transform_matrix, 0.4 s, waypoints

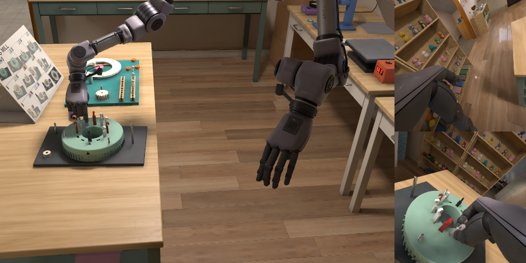R 522 -402 97, 3 7 -100, 71 71 7, 0, tips 15 37 124, 21 56 126, 5 45 62, -12 43 56, -28 40 51. L 592 424 327, 0 0 -100, -100 0 0, 96, tips 15 12 123, 26 -105 124, 5 -106 125, -16 -106 122, -40 -102 103. Base. Camera 1349 760 947, -67 -51 -55, -62 78 3
right matrix: -0.708 0.705 0.032 0.522 0.705 0.706 0.068 -0.402 0.026 0.071 -0.997 0.097; gripper: 0.000; thumb: 0.015 0.037 0.124; index: 0.021 0.056 0.126; middle: 0.005 0.045 0.062; ring: -0.012 0.043 0.056; little: -0.028 0.040 0.051
left matrix: 0.000 -1.000 0.000 0.592 -1.000 0.000 0.000 0.424 0.000 0.000 -1.000 0.327; gripper: 0.096; thumb: 0.015 0.012 0.123; index: 0.026 -0.105 0.124; middle: 0.005 -0.106 0.125; ring: -0.016 -0.106 0.122; little: -0.040 -0.102 0.103
base: 0.000 0.000 0.000

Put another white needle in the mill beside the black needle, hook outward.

right matrix: -0.708 0.705 0.032 0.522 0.706 0.706 0.060 -0.402 0.019 0.065 -0.998 0.097; gripper: 0.006; thumb: 0.014 0.031 0.124; index: 0.021 0.062 0.126; middle: 0.005 0.043 0.069; ring: -0.012 0.042 0.061; little: -0.028 0.039 0.055
left matrix: 0.000 -1.000 0.000 0.593 -1.000 0.000 0.000 0.424 0.000 0.000 -1.000 0.326
